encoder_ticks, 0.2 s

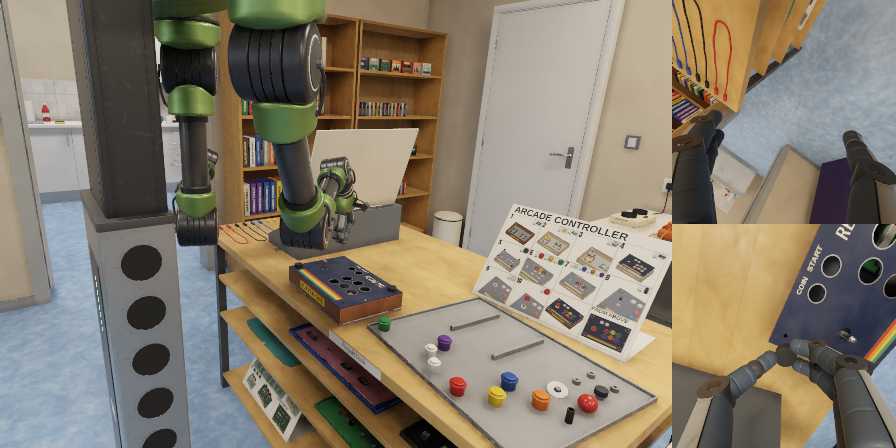R joints -45 26 81 -12 -69 -161, 526 193 931, 0 0 -100, -89 -45 0, 14, tips 0 -16 144, 12 15 146, -12 15 146. L joints 69 -9 126 -30 -114 -46, 166 595 941, 16 53 -83, -85 -36 -39, 126, tips 0 75 145, 12 -74 147, -12 -74 147. Torso joints 665. Base. Camera -236 -837 1366, 55 78 -29, 82 -57 4
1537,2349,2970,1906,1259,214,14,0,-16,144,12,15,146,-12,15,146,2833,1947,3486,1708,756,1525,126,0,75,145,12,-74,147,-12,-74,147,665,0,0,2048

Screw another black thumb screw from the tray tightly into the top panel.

1537,2341,2942,1903,1294,223,0,0,-7,141,12,5,142,-12,7,143,2832,1947,3486,1708,756,1525,126,0,75,145,12,-74,147,-12,-74,147,665,0,0,2048
